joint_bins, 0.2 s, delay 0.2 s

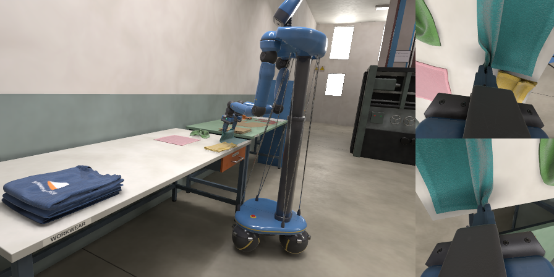R joints -10 -6 104 -2 -86 -86, 438 -159 901, 21 0 -98, 97 11 21, 3. L joints -30 0 97 -6 -87 -67, 439 38 902, 21 0 -98, -97 12 -21, 4. Torso joints 815. Base. Camera -421 1990 1266, 45 -87 -20, -88 -47 7

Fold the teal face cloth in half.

123 114 133 125 143 110 6 119 116 134 123 138 114 7 128 128 128 128
